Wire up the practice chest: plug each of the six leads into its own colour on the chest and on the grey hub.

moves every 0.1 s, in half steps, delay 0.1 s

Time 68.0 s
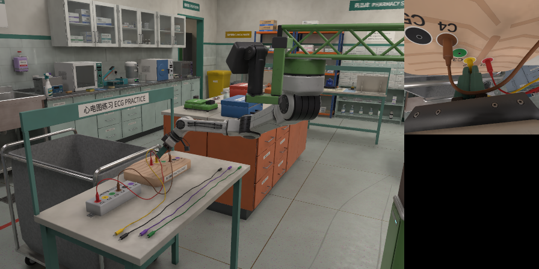C515 R443634642436577501494496400005e555581598

hold
hold
R500496500501500502510
R500496500501500502509
hold
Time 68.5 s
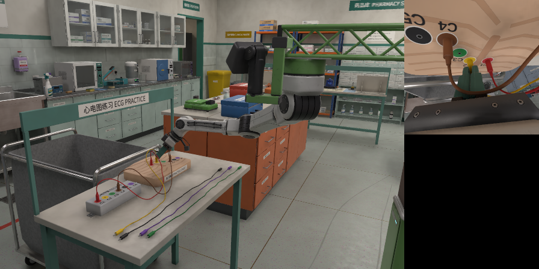C515 R443634642436577501494496400005e555581598

hold
hold
hold
R506488499
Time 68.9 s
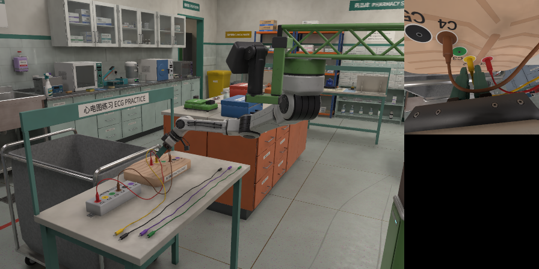C515 R443633642436576501494496400014e555581598

R518464498499500498500
R533436496492508495500
R544412491484518489500
R541410467477530479500e532462525
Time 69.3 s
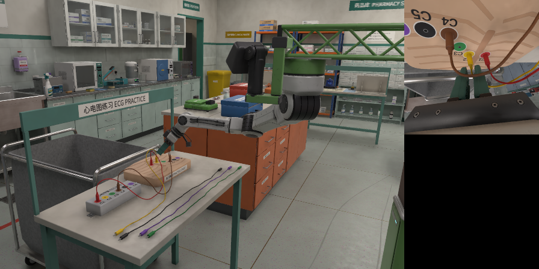C515 R447626642437577501491494401014e560579600

R530424432476538473500e514464519
R514452397478542472500e495478508
R499480381481544474500e476494496
R488498375486546478503e459506488
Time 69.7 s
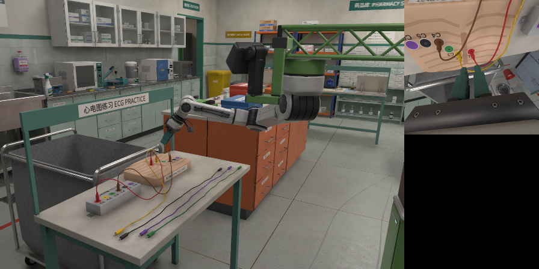C515 R453611629451587502465483408014e564573604

R485504373489548483500e453514482
R485504373491548489500e452520476
R486502375491546494500e452526471
R486504375490546499505e451530467
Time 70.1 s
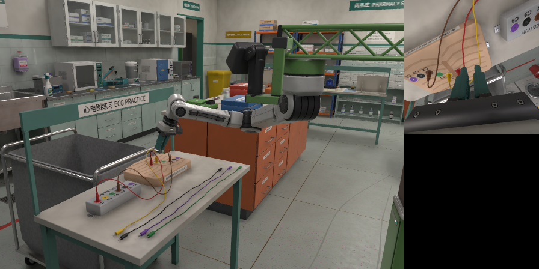C515 R450611600465593510431482430017e553578599

R485506373486546504500e452536461
R485508373480546505500e454540456
R486510372473544505500e458544451
R486512372465540505500e463546448
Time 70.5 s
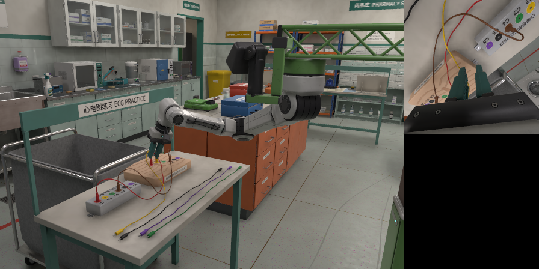C515 R448612577466593512414475455019e546583593

R485514377458536505500e470548448
R486516386453532501500e478548450
R488516394450526498500e485546450
R490518400448524497500e494544452
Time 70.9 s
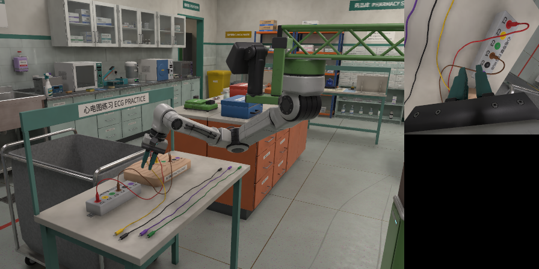C515 R444615548465593491407465492019e538596579

R490522405447522495500e498544454
R490524408446520493500e502544454
R488524409447518491500e504542453
R488528409447520491500e508544448
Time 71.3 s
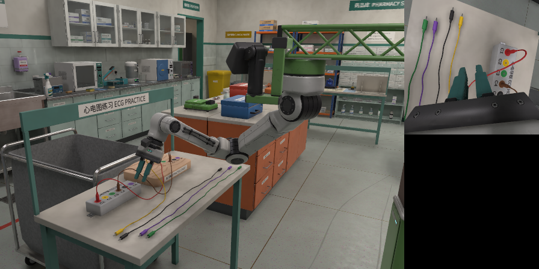C515 R442620528466586462406471519019e538605569

R489540410449522490500e513548445
R488554420452522487500
R485568434457522487500
R485568453468520490500
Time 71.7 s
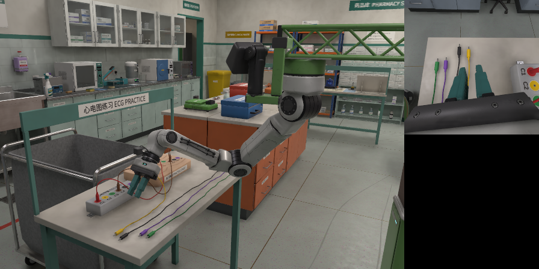C515 R440628512465572441409488539019e541612561

R488558470482514494500
R493536485493506497500
R497516495
R500502500
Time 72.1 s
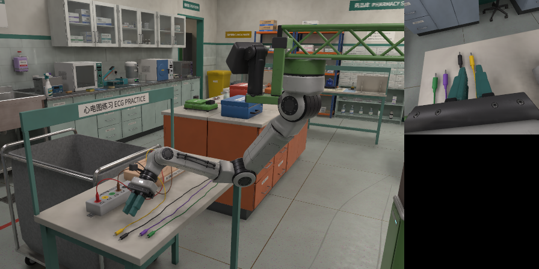C515 R437640505463564433413500549019e543617553

hold
hold
R493516485500500500495
R486530471
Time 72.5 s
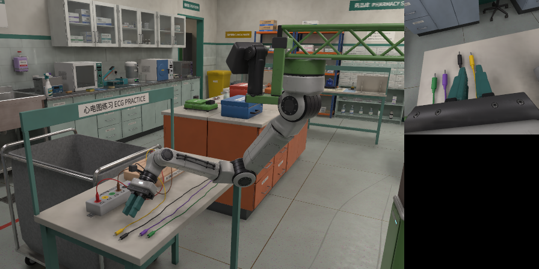C515 R437640505463564433413500549019e543617553

R485536465
R488532472501502502500e492500491
R491528482
R494520490
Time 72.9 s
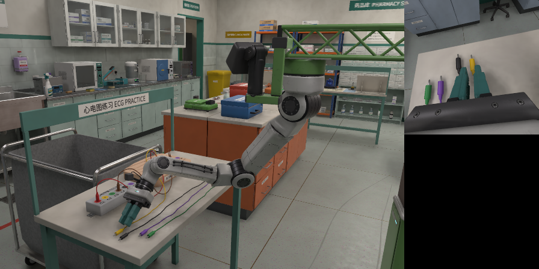C515 R434648498462564434413500549014e541617550

R497510495
hold
R500502500500500500486
hold
hold
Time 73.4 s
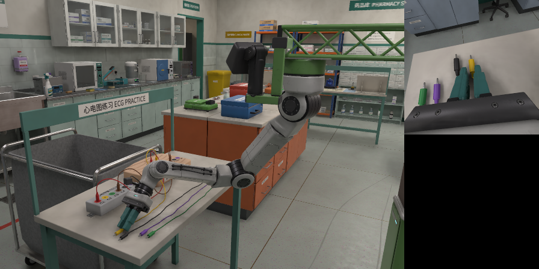C515 R433649497462564434413500550014e540617550

hold
hold
hold
hold
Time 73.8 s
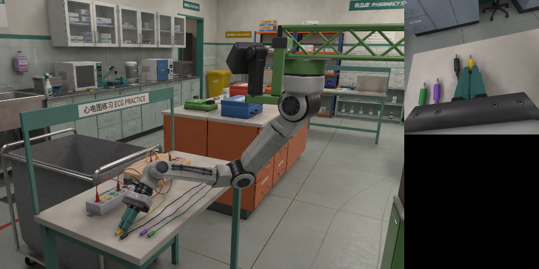C515 R433649497462564433413500550005e540617550

hold
R503478508
R503452517504498500500
R497426525519490500500
R491416531533480500500
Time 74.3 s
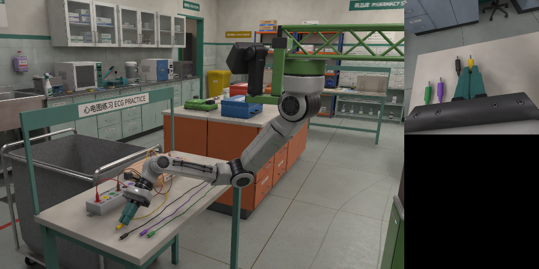C515 R434643500463566435413498549005e540617551

R484414536543476501500e429424549
R481416538546474502500e424412545
R478420540548472501500e424406533
R474426542548472501500e428404521
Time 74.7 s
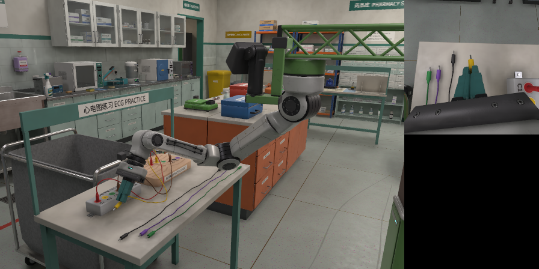C515 R429623508473585455405484526005e523598561

R467434546549474503500e433404513
R465440550549474503500
R463450551549472503500
R460458553549472503500
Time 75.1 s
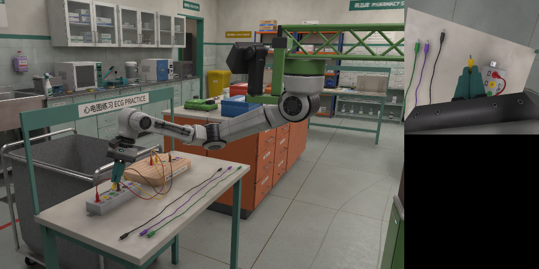C515 R423612517477595480403478504005e513583563

R457468552549474503500
R457476552549474503500
R457484552549474503500e470446479
R456490554549474503500e475452478
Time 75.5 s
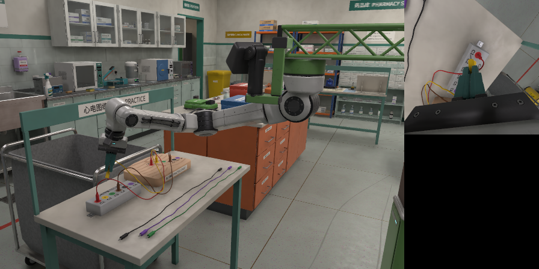C515 R414606528477597509405480476005e504568560

R456494551549474503500e481464477
R458498550549474503500e485476476
R463516542549472503500e488490477
R469538533547474504500
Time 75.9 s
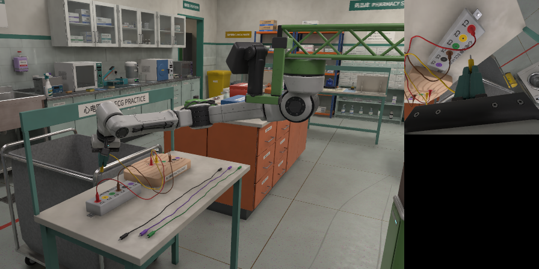C515 R405605539471588538412491453005e500560555

R482572516537480503500
R495594503523486502500
R507590493510492501500
R517568489503498501500e510534496
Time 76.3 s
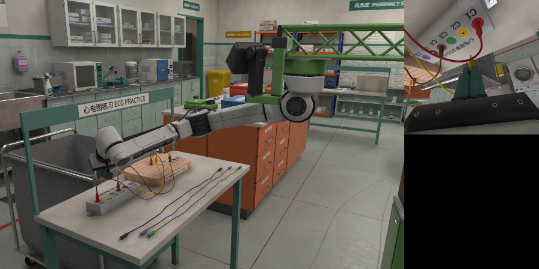C515 R402623542464577553419503441005e500568549

R524540485e509518506
R525520487
R516508492
hold
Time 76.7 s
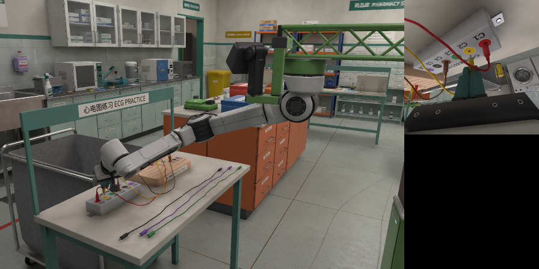C515 R406628540464577553419503441005e501571550

hold
hold
hold
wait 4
R500502500
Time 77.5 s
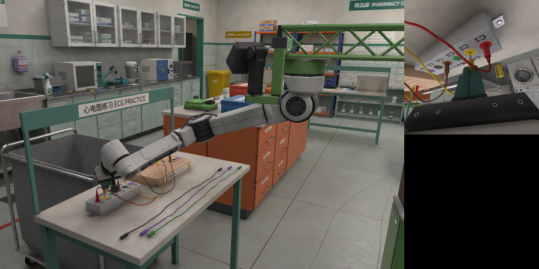C515 R407628539464577553419503441005e501571550

R500506500
R502508499
R502510499
R500512500
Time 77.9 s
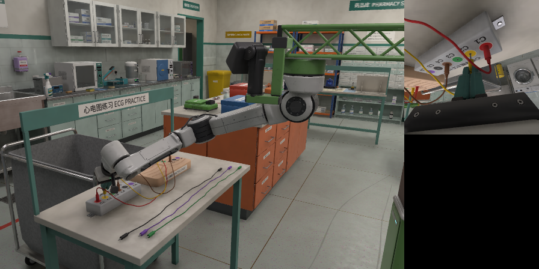C515 R407630539464577553419503441005e501572550

R500512500
hold
hold
hold
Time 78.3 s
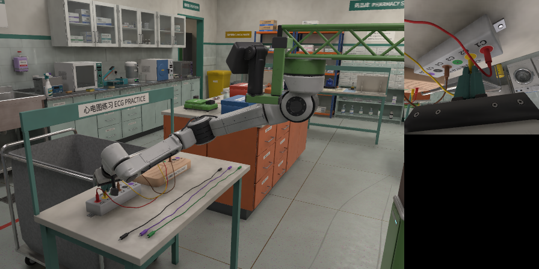C515 R407631539464576553419503441005e502573549

hold
R503510501
R503516501
R504518502
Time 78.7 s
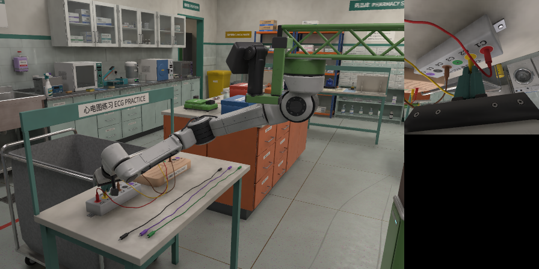C515 R407632539464576553419503441005e502573549

R506520501
R507524503
R507526503
hold
